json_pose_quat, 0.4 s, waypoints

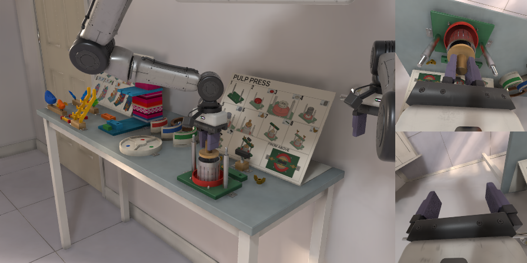R 157 -248 248, -1 -4 -100, 54 84 -4, 94. L 254 188 131, 0 0 -100, 46 89 0, 21. Base. Camera -732 -133 549, 88 32 -34, 34 -94 0
{"right": {"position": [0.157, -0.248, 0.248], "rotation": [0.001, 0.281, 0.959, -0.021], "gripper": 0.094}, "left": {"position": [0.254, 0.188, 0.131], "rotation": [0.000, -0.236, -0.972, 0.000], "gripper": 0.021}, "base": [0.000, 0.000, 0.000]}

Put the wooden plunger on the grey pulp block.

{"right": {"position": [0.158, -0.248, 0.247]}, "left": {"position": [0.253, 0.187, 0.121], "rotation": [0.000, -0.236, -0.972, 0.001], "gripper": 0.010}}
